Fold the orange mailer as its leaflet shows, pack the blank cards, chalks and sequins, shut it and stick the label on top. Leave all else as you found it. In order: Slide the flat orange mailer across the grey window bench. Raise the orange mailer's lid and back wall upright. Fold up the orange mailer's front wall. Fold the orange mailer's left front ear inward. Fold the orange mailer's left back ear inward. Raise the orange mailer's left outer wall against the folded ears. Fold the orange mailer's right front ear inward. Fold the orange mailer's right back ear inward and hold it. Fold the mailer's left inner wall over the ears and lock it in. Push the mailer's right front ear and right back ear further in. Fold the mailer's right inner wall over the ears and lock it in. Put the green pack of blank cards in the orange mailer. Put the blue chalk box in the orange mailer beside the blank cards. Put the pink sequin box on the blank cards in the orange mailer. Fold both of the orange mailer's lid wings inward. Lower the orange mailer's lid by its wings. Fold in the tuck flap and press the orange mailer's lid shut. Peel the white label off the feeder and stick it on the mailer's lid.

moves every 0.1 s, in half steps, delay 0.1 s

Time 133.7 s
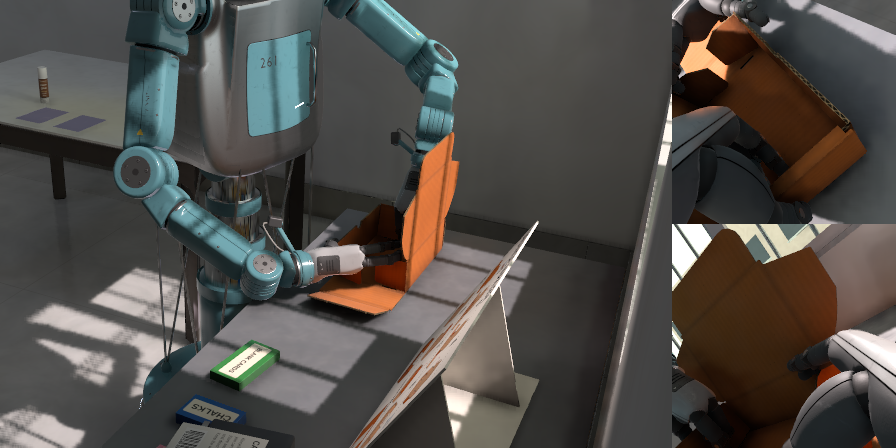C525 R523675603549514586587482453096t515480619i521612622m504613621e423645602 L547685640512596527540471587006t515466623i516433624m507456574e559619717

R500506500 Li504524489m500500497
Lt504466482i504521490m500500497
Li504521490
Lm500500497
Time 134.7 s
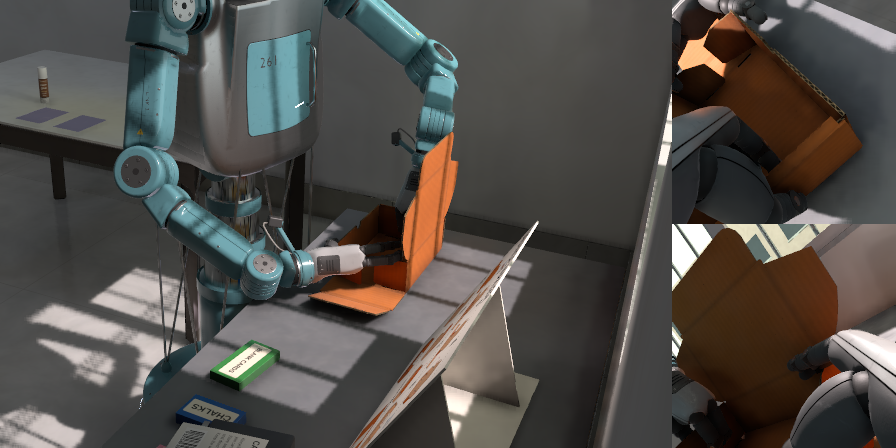C525 R523675603549514586587482453096t515480619i521612622m504614621e423645602 L547685640512596527540471587000t516462623i517444622m507453568e559619717

Rt501501501m497499501 L499514497
Lt504467482i505523488
hold
Rm497498501
hold
Rm497497501 L499510497t501482493i502512495
L499504497500498500500t500499500i500500501m500500501
Rt501500500 L498498496t500501500i500499500m500500501
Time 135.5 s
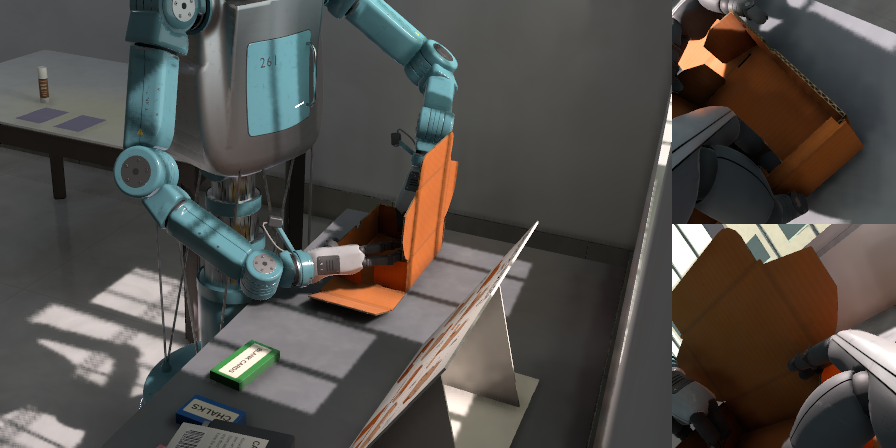C525 R523675603549514586587482453096t516480619i521612622m504614621e423645602 L547685640512596527540471587000t516464623i517444622m507453566e559619717

L498498496i500498500m500499500
Rm497498500 L499490497495500501500t501500499i500498500m500500499
L500476500484500507500t501500499i500497500
Rt500501500 L502472504475500510500t500508500i499490502m500502503
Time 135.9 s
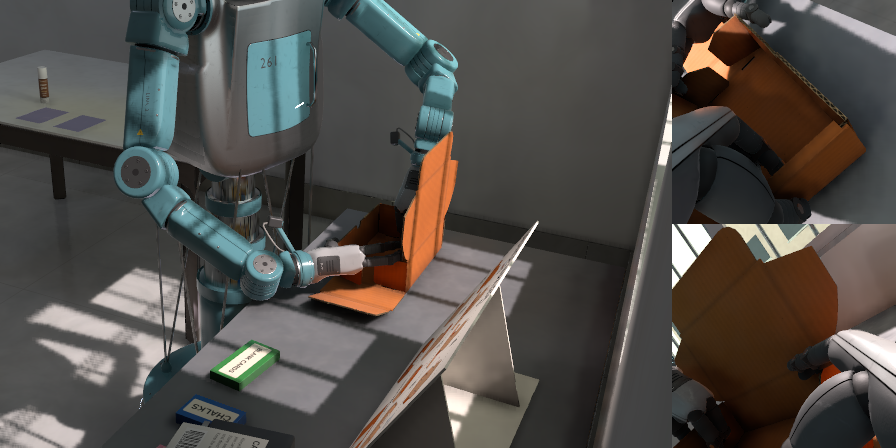C525 R523675602549514586586482453096t516480619i521612622m504614621e423645602 L547683640510597522540476588006t516468623i516440622m507453566e560619719

L505482508470500515500t499510500i499486502
L505494510470500515500t499509500i499485502m500503506
Rt499500500 L506502513470500515500i499489502
L505510510475500510500t500500501i500493501m499501504
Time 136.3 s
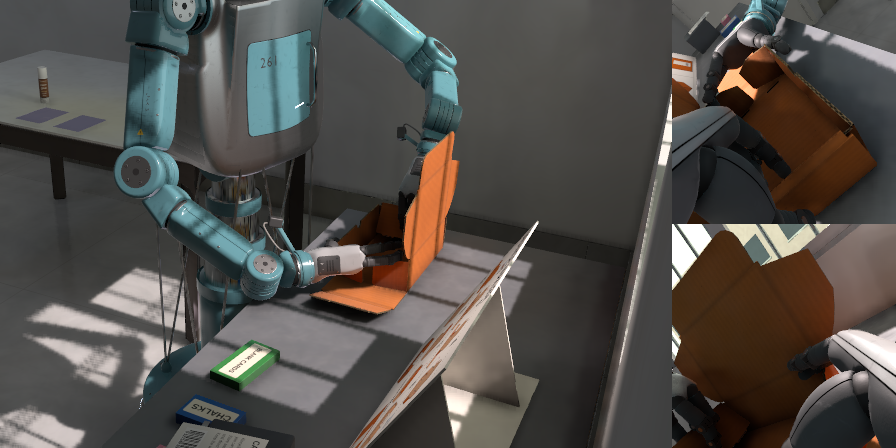C525 R523675603549514586587482453096t516481619i521612622m504613621e423645602 L547680640500600501542499591024t515479624i515423625m507456572e560620731

Rt499499500 L503518507t500498501i500497501
L502526504
L502532504i500504500
L502532508t500499500i500507500m500501505
